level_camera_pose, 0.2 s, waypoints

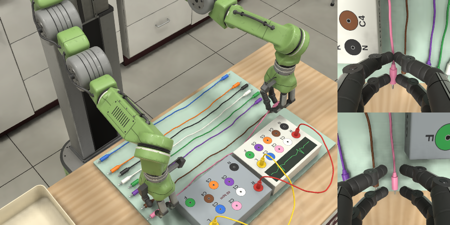R -38 1031 590, 2 100 1, 66 0 -75, 16, tips 19 -16 146, 18 16 147, -18 16 146, -18 -17 146. L 320 992 915, -1 100 -1, -66 0 75, 0, tips 18 6 148, 18 -8 148, -18 -12 146, -18 10 147. Base. Camera 1082, -1 75 67, 100 1 0
R490758397502600501566500425016t500500500i500500500m500500500r500500500 L580748479499600499434500575000t500500500i500500500m500500500r500500500 B500500500

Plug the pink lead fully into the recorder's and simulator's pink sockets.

R490758398502600501566500425017 Lt500490496i500513495m500510496r500490496
